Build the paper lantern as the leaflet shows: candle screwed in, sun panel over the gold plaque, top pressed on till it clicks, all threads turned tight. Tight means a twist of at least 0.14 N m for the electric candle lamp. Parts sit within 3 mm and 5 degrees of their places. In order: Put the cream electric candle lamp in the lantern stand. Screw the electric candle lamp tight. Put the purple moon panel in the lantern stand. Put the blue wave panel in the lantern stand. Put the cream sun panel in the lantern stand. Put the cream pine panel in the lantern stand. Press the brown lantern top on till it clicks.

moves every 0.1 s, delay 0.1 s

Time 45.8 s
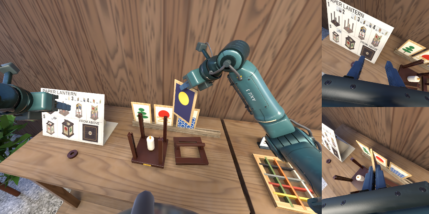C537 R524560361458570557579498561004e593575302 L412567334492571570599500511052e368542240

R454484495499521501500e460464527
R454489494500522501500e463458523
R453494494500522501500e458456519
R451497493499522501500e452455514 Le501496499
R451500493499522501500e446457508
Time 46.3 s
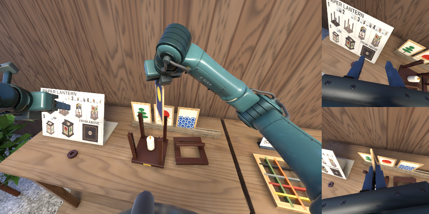C537 R497552358486570570598499521004e571556315 L412567334492571570599500511052e368542240

R455502493499521501500e448458502 Le501495499
R460504493499519501500e452461496
R469505494500515501500e460471493
R477504495500511501500e469481493
R486504497499507501500e481489495
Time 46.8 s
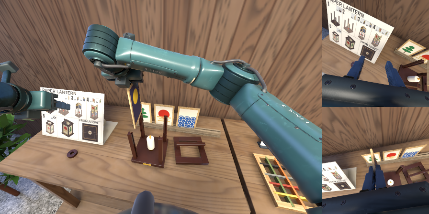C537 R476553354510571570599500486004e545535316 L412566334492571570599500511052e368541239

R493505499e491493497
R498504500500501500500
hold
hold
hold
hold
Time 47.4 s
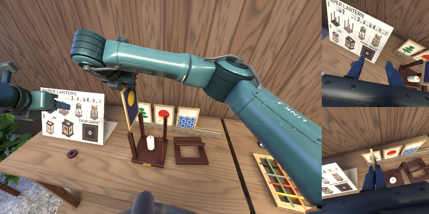C537 R473554354513571569598500482004e539532314 L412566334492571570599500511052e368541239

R500501500
R500502500e501495500
R501503500e502493500
R501504499e502495500
R501505499e502497500
R501505500e502496500
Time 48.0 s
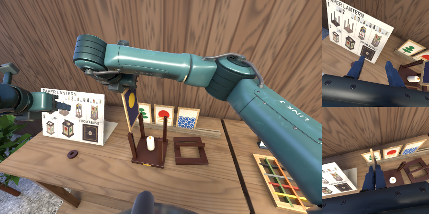C537 R473557354513571569598500482004e540530314 L412567334492571570599500511052e368541239

R500505500e501494499
R500505500e501494499 L500500500
R500504500
R500504500
R500504500
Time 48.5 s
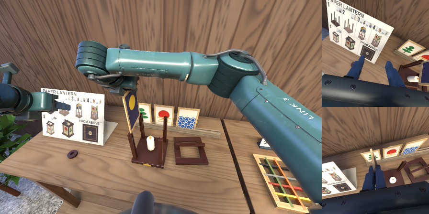C537 R473559354513571569598500482004e541528314 L412567334492571570599500511052e368541239

R500503500
hold
hold
hold
R500505500
R500511500
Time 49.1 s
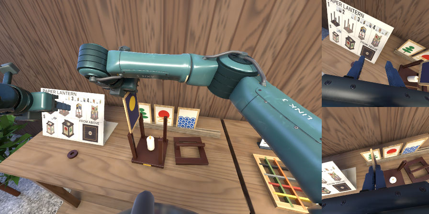C537 R473560354513571569598500482004e541529314 L412567334492571570599500511052e368541239

R500519500
R500526500
R500533499
R501537499
R501540499
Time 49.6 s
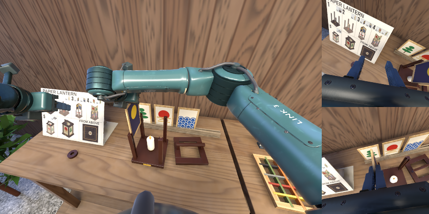C537 R474574354513571569598500482004e541535315 L412567334492571570599500511052e368541239

R500540499
R500540499
R500540499
R500537500
R501533500
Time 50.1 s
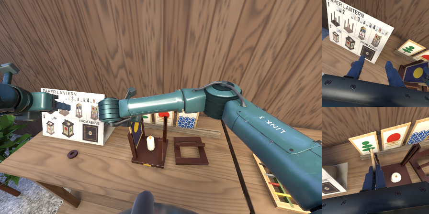C537 R474595354513571570598500481004e541546316 L412567334492571570599500511052e368541239

R501525499
R501519499
R501511500499501500500
R501506500
hold
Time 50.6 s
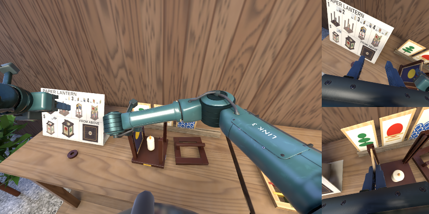C537 R474605354513570570598500481004e540553315 L412567334492571570599500511052e368541239

hold
R500500500500500500500
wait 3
R500500501500500500518
hold
hold
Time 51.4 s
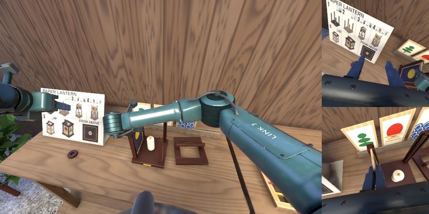C537 R473605354513570570598500481006e540553315 L412567334492571570599500511052e368541239

R500500500
hold
hold
R501497500499500500500
R501494500
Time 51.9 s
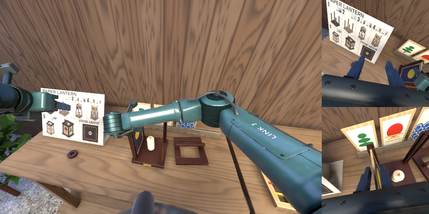C537 R473606354513570570598500481022e540553315 L412567334492571570599500511052e368541239

R501487500
R502481500499500500503
R506477500
R513474501500499500500
R521474500500498500500
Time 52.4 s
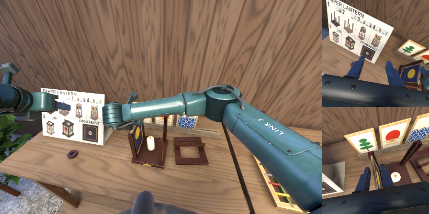C537 R475598354513571569598500481025e542549316 L412567334492571570599500511052e368541239

R529475500500498500500
R537478500500497500500
R543482500500496500504
R548485500500495500500
R551487499500495499500
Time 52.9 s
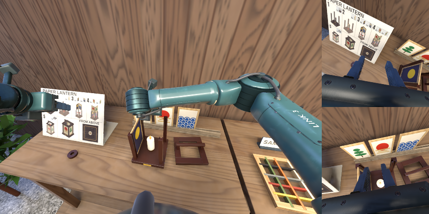C537 R494585353508571570599501488029e562542317 L412567334492571570599500511052e368541239

R552487499500496499500
R551487499500496500500e556492482
R552487500500495500500e556492476
R552487500500495500500e557494470
R552488499500495500500e554497465
